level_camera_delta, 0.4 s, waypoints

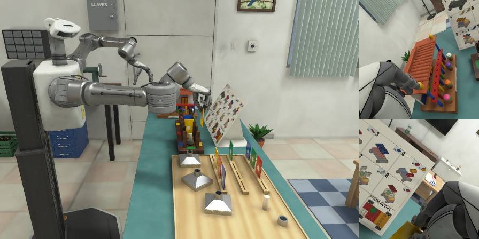R 122 419 1236, 10 99 1, 99 -10 7, 0, tips 17 42 134, 26 56 136, 7 57 135, -11 47 60. L -230 383 1665, 0 100 0, -82 0 -57, 104, tips 9 10 133, 25 -112 135, 6 -113 135, -11 -113 131. Base. Camera 649, 0 36 93, 100 -1 0

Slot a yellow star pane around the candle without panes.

R482523526499499501500t501516494i497491496m499493497r500500500 L500500501 B500500500
